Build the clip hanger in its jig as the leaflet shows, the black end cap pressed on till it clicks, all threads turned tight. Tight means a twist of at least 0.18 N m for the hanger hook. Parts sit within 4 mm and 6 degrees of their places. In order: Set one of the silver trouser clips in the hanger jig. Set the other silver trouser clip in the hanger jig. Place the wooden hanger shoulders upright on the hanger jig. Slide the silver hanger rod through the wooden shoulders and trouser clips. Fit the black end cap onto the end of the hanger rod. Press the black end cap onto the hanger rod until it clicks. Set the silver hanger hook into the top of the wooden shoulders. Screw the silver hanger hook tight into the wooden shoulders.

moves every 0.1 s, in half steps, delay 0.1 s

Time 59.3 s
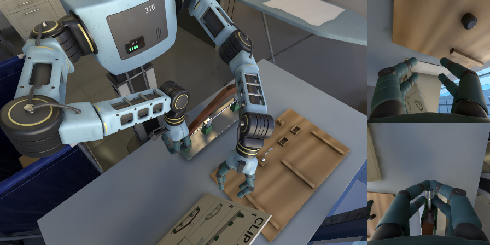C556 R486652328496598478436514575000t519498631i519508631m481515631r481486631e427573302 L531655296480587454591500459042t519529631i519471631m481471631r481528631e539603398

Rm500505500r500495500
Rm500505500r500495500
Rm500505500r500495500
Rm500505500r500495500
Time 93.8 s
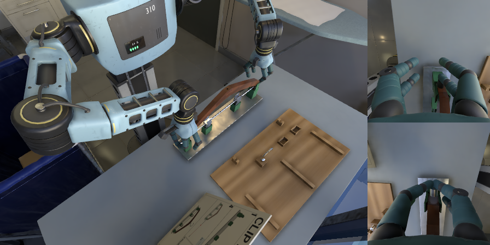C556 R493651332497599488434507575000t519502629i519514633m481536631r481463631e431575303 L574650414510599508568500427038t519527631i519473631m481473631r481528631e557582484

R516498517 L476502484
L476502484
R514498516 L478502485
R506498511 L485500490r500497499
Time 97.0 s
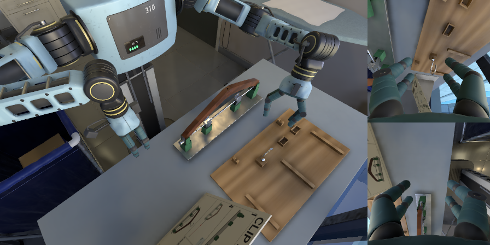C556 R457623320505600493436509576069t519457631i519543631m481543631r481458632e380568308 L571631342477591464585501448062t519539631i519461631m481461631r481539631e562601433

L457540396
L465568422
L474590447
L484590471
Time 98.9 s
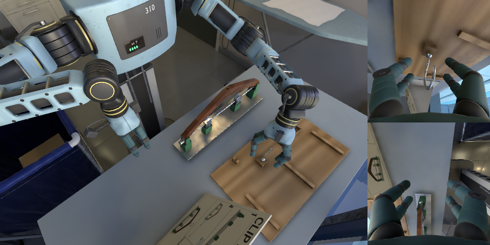C556 R458623321505600493436509576069t519457631i519543631m481543631r481458632e380568307 L562652319479591464585500448061t519539631i519461631m481461631r481539631e552605413

L493530491t500488500i500512500m500512500r500488500
L495530493t500487500i500512500m500512500r500488500
L496524497t500487500i500513500m500512500r500488500
L498516502t500487500i500513500m500512500r500488500
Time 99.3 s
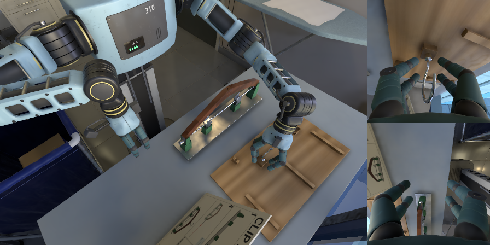C556 R457623321505600493436509576069t519457631i519543631m481543631r481458632e380568307 L561657317477591464585501447026t519520632i519477631m481477631r481523631e550605410

Lt500494500i500511500m500511500r500489500
Lt500495500i500506500m500505500r500495500
L500500502t500498499i500502499
Lt500492497i500509496m500507497r500494497
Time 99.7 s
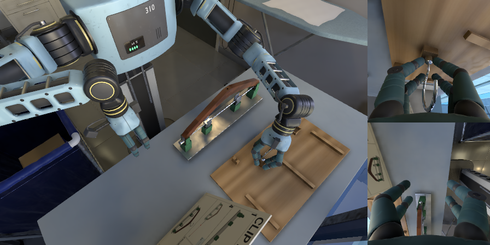C556 R457623321505600493436509576069t519457631i519543631m481543631r481458632e380568308 L561658317477591464585500447014t519515632i519484632m481486631r481514631e549606410

Lt500491496i500512495m500510496r500491496
Lt500490496i500514495m500510496r500490496
Lt500489496i500516494m500507497r500493497
Lt500488495i500517493m500506497r500494497
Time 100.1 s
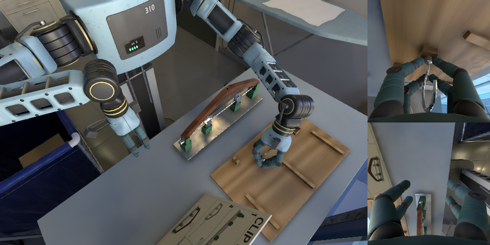C556 R457623321505600493436509576069t519457631i519543631m481543631r481458632e380568307 L561658317477591464585501447014t519514632i519484632m481494628r481506628e549606410

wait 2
L499468504i500518493m500506497r500494497
L497436506i500518492
L492404515t500489495i500516493m500507496r500493497
L483394530
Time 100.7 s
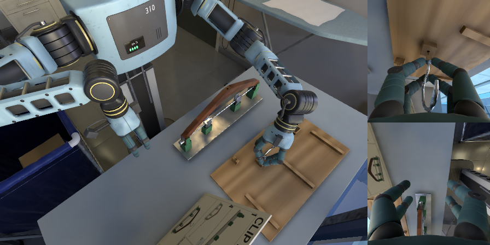C556 R458623320505600493436508576069t519457631i519543631m481543631r481458632e380568307 L561652317478591464585500447008t519512631i519487631m481494628r481506628e551604410

L473392544
L465396557500500500500
L462400565e527494547
L459402569500498502500t500489496i500517493m500508497r500492497
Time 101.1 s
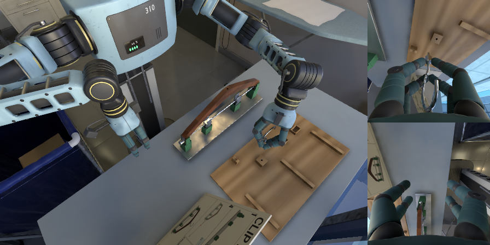C556 R457623321505600493436509576069t519457631i519543631m481543631r481458632e380568308 L555631326479591463585499448008t519511630i519487631m481494628r481506628e558601420

L457406570
L455408572
L452414578t500490496i500516493m500507497r500493497
L449422583502500500500t500491496i500515494m500506497r500495497
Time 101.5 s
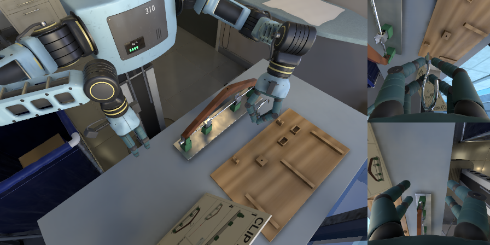C556 R458623321505600493436509576069t519457631i519543631m481543631r481458632e380568308 L548615339479590463586499449008t519511631i519487631m481494628r481506628e561599428

L444440591t500492497i500513495m500504498r500496498
L441458596502498502500i500512495m500503498r500497498
L438480600t500493498m500503499r500497499
L439498598m500503499
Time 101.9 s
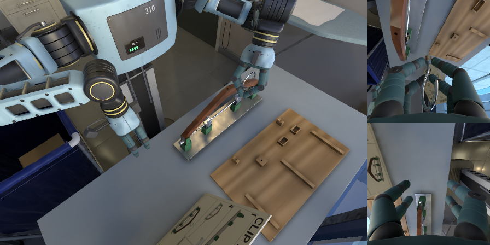C556 R458623321505600493436509576069t519457631i519543631m481543631r481458632e380568307 L539606352480590462587499450009t519512631i519487631m481494628r481507628e564598435

L452516578i500511496r500498499
L466526553t500493497m500502499
L482524528502500500500t500494498i500509497m500501500r500499500
R500500500 L492516511m500500499r500500501
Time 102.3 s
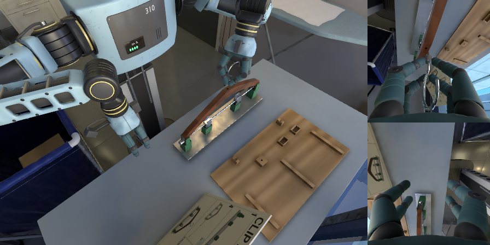C556 R458622321505600493436509576069t519457631i519543631m481543631r481458632e380568307 L531609365479590462587499450009t519512631i519486631m481494629r481507628e564599446

L497508504t500497499i500506498m500497501r500503501
L500504502
hold
hold
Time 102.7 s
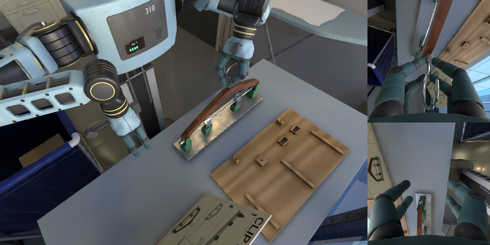C556 R458623321505600493436509576069t519457631i519543631m481543631r481458632e380568307 L531611366479591463587499451010t519512631i519486631m481491629r481510629e564600448

hold
L498502502498496500500
L498504502496490499500
L496506501
L496506501
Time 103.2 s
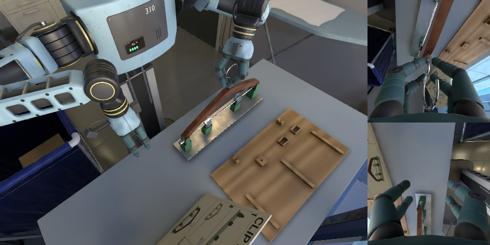C556 R458623321505600493436509576069t519457631i519543631m481543631r481458632e380568307 L531611365481590462588499453010t519512631i519486631m481491629r481510629e564600449

L498506500498498500500
L498504498
L498504500
L498504502
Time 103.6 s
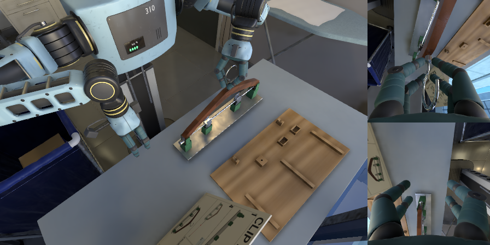C556 R458623321505600493436509576069t519457631i519543631m481543631r481458632e380568307 L530613365482590460589498455010t519512631i519486631m481491629r481510629e563601449

L497506504
L499506504
L500506502
hold
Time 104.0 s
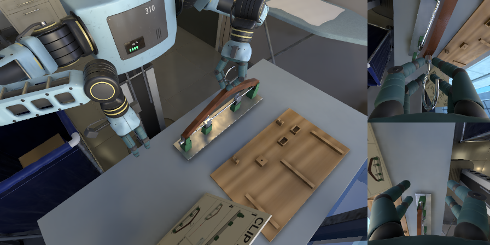C556 R458623321505600493436509576069t519457631i519543631m481543631r481458632e380568307 L530614365482590460589498455010t519512631i519486631m481491629r481510629e563601450

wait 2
Lt500498499i500503499
L500500502500502500500t501500500i500499500
L498500502504514499500t500502500i500498500m500498500r500502500
L495500503507528497500t500504500i500496500m500495500r500505500
L494498501509542497500t500507500i500495500m500494501r500505501
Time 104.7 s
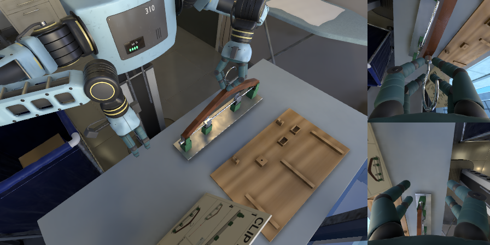C556 R458623321505600493436509576069t519457631i519543631m481543631r481458632e380568307 L530614365481590461588498453012t519513631i519485631m481490629r481510629e563601450

L492496501511548494500t500505500i500497500m500494501r500505501
L490482500520544485500t500502500i500499500m500495501r500504501e508472436
L492466501526536476500r500504501e512442421
L499454506531528468500e515418425
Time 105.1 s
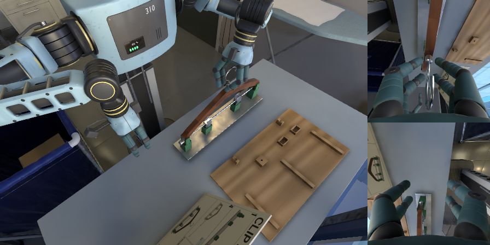C556 R458623321505600493436509576069t519457631i519543631m481543631r481458632e380568307 L529613365477594477571500429021t519519631i519481631m481484630r481516630e565597439

L508452511532520464500m500498501e512408437
L514458514527516468500e507414455
L514466514520510473500e503428470
L508480511513506484500e500454484
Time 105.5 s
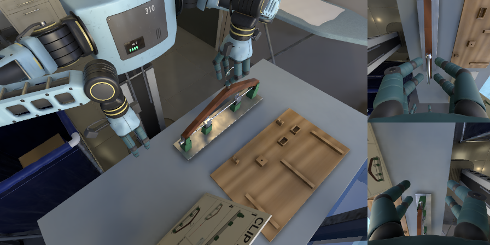C556 R458623320505600493436509576069t519457631i519543631m481543631r481458632e380568307 L531605367495600496561500421021t519519631i519481631m481482631r481518631e566582430

Le499482492
hold
hold
hold
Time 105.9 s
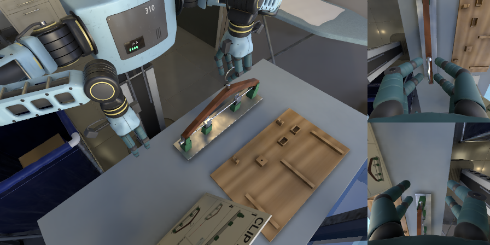C556 R458623321505600493436509576069t519457631i519543631m481543631r481458632e380568307 L532603368500600500559500419021t519519631i519481631m481481631r481518631e566579429

L500500502498550500500e506466515
L500500502498600500500e504430525
L499500504500634500500e505418533
L499500504500642500500
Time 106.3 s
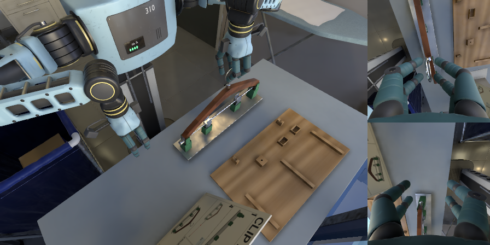C556 R458623321505600493436509576069t519457631i519543631m481543631r481458632e380568307 L532604368500600500527500404021t519519631i519481631m481481631r481518631e567570432

L499500504500644502500e500480510
L500500502500646502500
L502500502498646500500e499492504
L500500502498646500500
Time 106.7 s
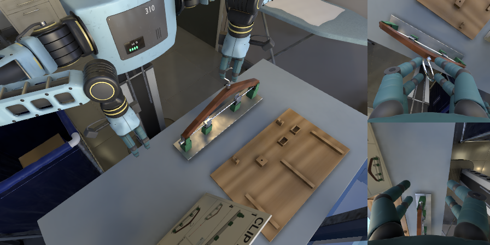C556 R458623321505600493436509576069t519457631i519543631m481543631r481458632e380568307 L532604368500600500452500412022t519519631i519481631m481481631r481519631e567568433

L500500502498646500500i500502499r500498500
L500500502500646500500e500506498
L500500502500646500500
L498500502500646500500e500492502
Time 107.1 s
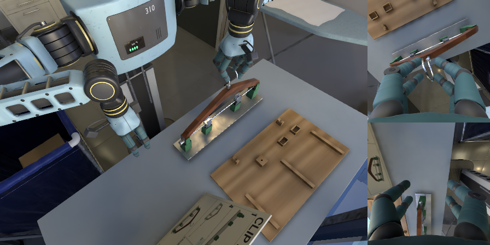C556 R458623321505600493436509576069t519457631i519543631m481543631r481458632e380568307 L532604368500600500400500494022t519519631i519480631m481481631r481519631e567568433

L498500502500646500500
L498498502500646500500i500503500e500496500
L498498502500646500500
L500496502500630500500e500498500
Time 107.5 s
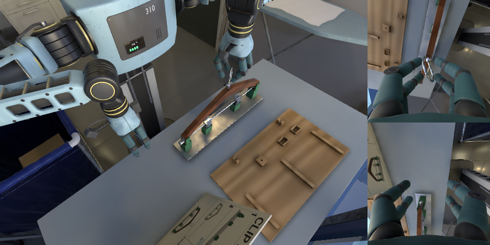C556 R458623321505600493436509576069t519457631i519543631m481543631r481458632e380568307 L532604368500600500433500574021t519519631i519481631m481481631r481519631e567568433

L500480502500546500500i500503499r500498499e497474504
L500464502500452500500e495460505
L498458502500386500500e495460505
L497466504500362500500i500499500r500500499
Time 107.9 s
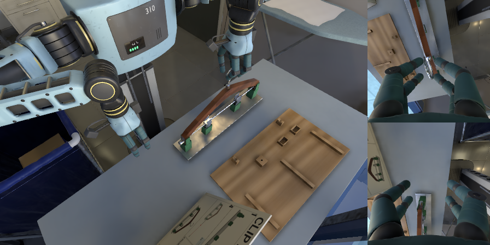C556 R458623321505600493436509576069t519457631i519543631m481543631r481458632e380568307 L532601368500600500455500589020t519519631i519483631m481481631r481518631e566564434

L499480504500356500500r500501501
L500490502500354500500r500501501
L500496502500354500500
L500498502500354500500e497480508
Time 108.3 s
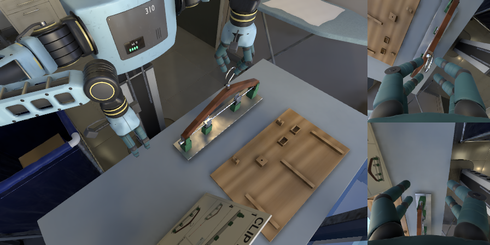C556 R458623321505600493436509576069t519457631i519543631m481543631r481458632e380568307 L532597368500600500401500512020t519519631i519482631m481481631r481518631e566559434

L500500502500354500500
L499500504500354500500
L497500504500354500500
L500498502500354500500e495482505
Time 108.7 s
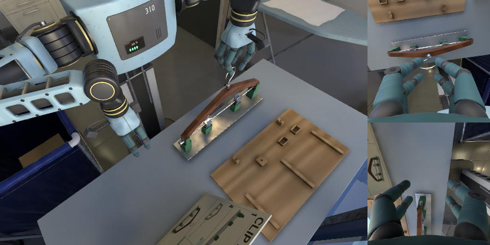C556 R458623321505600493436509576069t519457631i519543631m481543631r481458632e380568307 L532597368500600500421500439020t519519631i519482631m481481631r481518631e565557435

L500502502500354500500
L500504502500354500500
L498516502500356500500e495484505
L500526502500372500500
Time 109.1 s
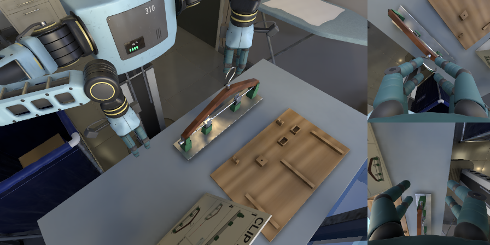C556 R458623321505600493436509576069t519457631i519543631m481543631r481458632e380568307 L532597368499600500499500400020t519519631i519482631m481481631r481518631e564554436

L500532502500454500500
L499532504500548500500
L499524504500614500500
L500512502500638500500e505520493
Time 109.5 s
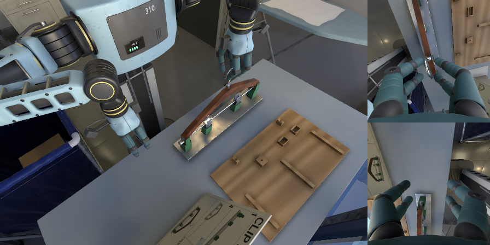C556 R458623321505600493436509576069t519457631i519543631m481543631r481458632e380568307 L532602368500600500535500406020t519519631i519482631m481481631r481519632e564554437

L498506502500644500500r500499499e503512494
L498502502498646500500
L497500504498646500500
L499500504498646500500
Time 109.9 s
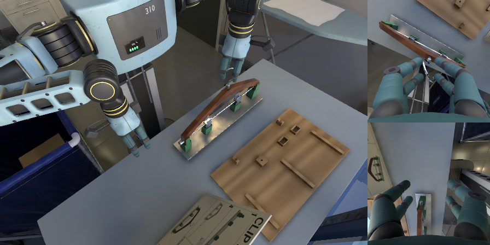C556 R458623321505600493436509576069t519457631i519543631m481543631r481458632e380568307 L532604368500600500452500412022t519519631i519481631m481481631r481519631e565557436

L500500502500646500500
L500500502500646500500e503514494
L500500502500646500500i500502500r500498500
L499500504498646500500r500497500
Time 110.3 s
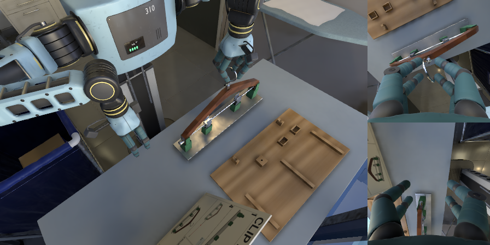C556 R458623321505600493436509576069t519457631i519543631m481543631r481458632e380568307 L532604368500600500401500483022t519519631i519481631m481481631r481520631e566561435

L499500504498646500500
L500500502500646500500r500497499e501512494
L500500502500646500500r500497499
L500496502500630500500
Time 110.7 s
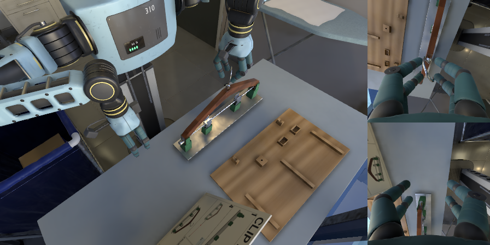C556 R458623321505600493436509576069t519457631i519543631m481543631r481458632e380568307 L532604368500600500433500574021t519519631i519481631m481481631r481519631e566564435

L499480504500546500500
L499464504500452500500i500502499e496478499
L500460502500386500500e494468501
L500466502500362500500i500501500r500501500e494470501
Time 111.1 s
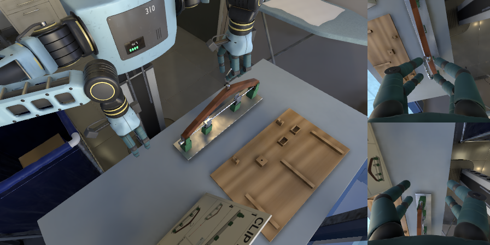C556 R458623321505600493436509576069t519457631i519543631m481543631r481458632e380568307 L532600368500600500446500584020t519519631i519482631m481481631r481517631e566561434

L500480502500356500500i500499500e495476503
L500490502500354500500e495478503
L500498502500354500500e495482503
L500498502500354500500
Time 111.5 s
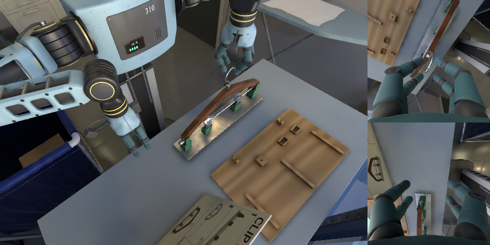C556 R458623321505600493436509576069t519457631i519543631m481543631r481458632e380568307 L532597368500600500403500523020t519519631i519482631m481481631r481518631e565558435

L497498504500354500500
L499498504500354500500e495482505
L499500504500354500500
L500500502500354500500
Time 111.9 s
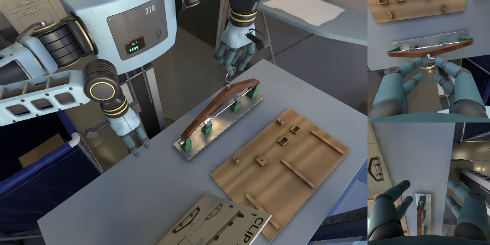C556 R458623321505600493436509576069t519457631i519543631m481543631r481458632e380568307 L532597368500600500428500430021t519519631i519481631m481481631r481518631e564554436

L498502502500354500500e493478505
L500504502500354500500
L500516502500356500500
L499526504500372500500
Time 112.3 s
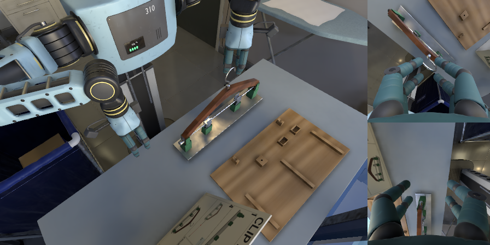C556 R458623321505600493436509576069t519457631i519543631m481543631r481458632e380568307 L532598368500600500510500400021t519519631i519481631m481481631r481518631e563551437

L500534502500454500500
L500532502500548500500e505514497
L500524502500614500500
L497512504500638500500
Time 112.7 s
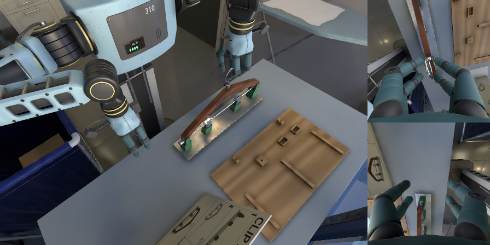C556 R458623321505600493436509576069t519457631i519543631m481543631r481458632e380568307 L532603368500600500535500406021t519519631i519481631m481481631r481518631e564552437

L497504504500644500500
L498500502498646500500r500499500e505516497
L500500502498646500500i500502500
L500500502498646500500
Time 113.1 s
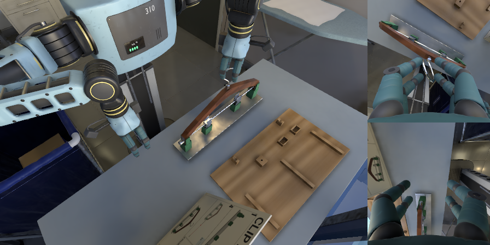C556 R458623321505600493436509576069t519457631i519543631m481543631r481458632e380568307 L532604368500600500452500412022t519519631i519480631m481481631r481519631e565556437

L500500502500646500500r500498500
L500502502500646500500e503516494
L500500502500646500500i500502500
L499500504498646500500
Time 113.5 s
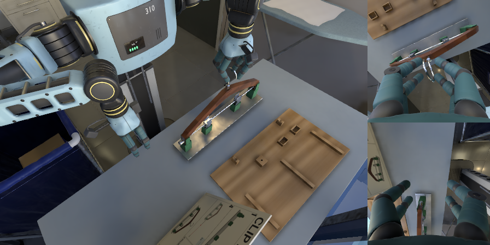C556 R458623321505600493436509576069t519457631i519543631m481543631r481458632e380568307 L532604368500600500400500494021t519519631i519481631m481481631r481520631e566559436

L499500504498646500500r500497500
L499500504500646500500e503512496
L500500502500646500500
L500500502500638500500i500502499r500497499
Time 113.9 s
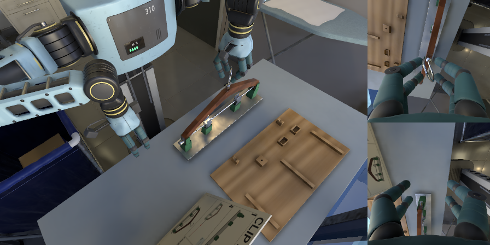C556 R458623321505600493436509576069t519457631i519543631m481543631r481458632e380568307 L532604368500600500425500566021t519519631i519481632m481481631r481519632e566562435

L500500502500596500500
L500500502500548500500
Li500502499
hold
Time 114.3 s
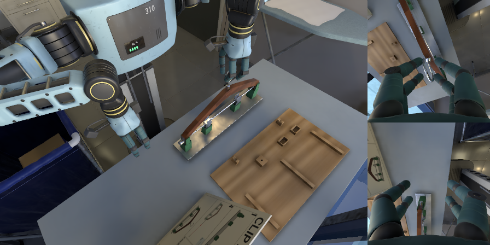C556 R458623321505600493436509576069t519457631i519543631m481543631r481458632e380568307 L532604368500600500479500598021t519519631i519481631m481481631r481518631e566564435

Lr500499499
L499496504500492500500
L499480504500450500500
L499462504500404500500e494470501
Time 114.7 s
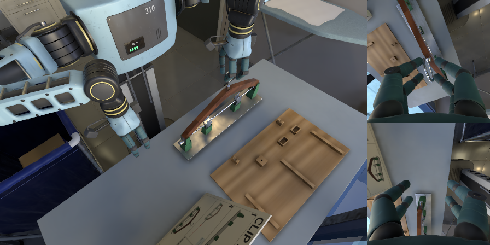C556 R458623321505600493436509576069t519457631i519543631m481543631r481458632e380568307 L532603368499600500472500596020t519519631i519482631m481481631r481517631e566563435

L498458502500370500500i500500501r500501500e492464501
L498466502500358500500e492466501
L498480502500356500500i500499501e494476501
L500490502500354500500i500499500e495480503
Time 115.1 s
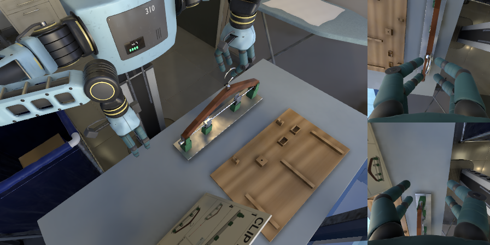C556 R458623321505600493436509576069t519457631i519543631m481543631r481458632e380568307 L532598368500600500416500554020t519519631i519482631m481481631r481518630e565558435

L500498502500354500500e495482505
L501500504500354500500
L499500504500354500500
L499498504500356500500
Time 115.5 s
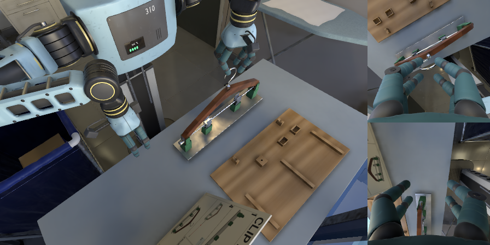C556 R458623321505600493436509576069t519457631i519543631m481543631r481458632e380568307 L532597368500600500409500457021t519519631i519482631m481481631r481518631e564554436

L500498502500356500500e493478503
L500500502500354500500
L498502502500354500500
L498504502500354500500
